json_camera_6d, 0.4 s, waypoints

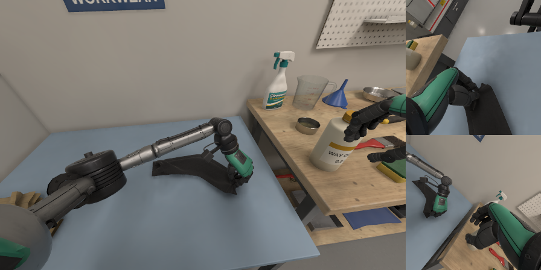R 299 19 286, -7 59 80, -35 -77 54, 30, tips 15 24 124, 21 69 125, 4 69 125, -13 70 122, -28 72 109. L 112 168 550, -10 73 68, -84 -42 33, 0, tips 16 -41 125, 21 -55 127, 3 -49 126, -12 -47 122, -27 -49 109. Base. Head 14 33. Camera 1317, -3 -77 -63
{"right": {"position": [0.299, 0.019, 0.286], "rotation": [-0.934, 0.246, -0.260, -0.352, -0.766, 0.538], "gripper": 0.030, "thumb": [0.015, 0.024, 0.124], "index": [0.021, 0.069, 0.125], "middle": [0.004, 0.069, 0.125], "ring": [-0.013, 0.070, 0.122], "little": [-0.028, 0.072, 0.109]}, "left": {"position": [0.112, 0.168, 0.550], "rotation": [-0.528, 0.539, -0.657, -0.844, -0.421, 0.333], "gripper": 0.000, "thumb": [0.016, -0.041, 0.125], "index": [0.021, -0.055, 0.127], "middle": [0.003, -0.049, 0.126], "ring": [-0.012, -0.047, 0.122], "little": [-0.027, -0.049, 0.109]}, "base": [0.000, 0.000, 0.000], "head": [0.244, 0.574]}

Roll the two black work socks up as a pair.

{"right": {"position": [0.300, 0.019, 0.286], "rotation": [-0.934, 0.246, -0.260, -0.352, -0.766, 0.538], "gripper": 0.030, "thumb": [0.015, 0.024, 0.124], "index": [0.021, 0.069, 0.125], "middle": [0.004, 0.070, 0.125], "ring": [-0.013, 0.070, 0.122], "little": [-0.027, 0.073, 0.109]}, "left": {"position": [0.104, 0.150, 0.541], "rotation": [-0.529, 0.543, -0.652, -0.843, -0.251, 0.475], "gripper": 0.000, "thumb": [0.022, -0.085, 0.098], "index": [0.019, -0.026, 0.112], "middle": [0.005, -0.036, 0.118], "ring": [-0.012, -0.047, 0.122], "little": [-0.027, -0.050, 0.109]}, "base": [0.000, 0.000, 0.000], "head": [0.244, 0.574]}
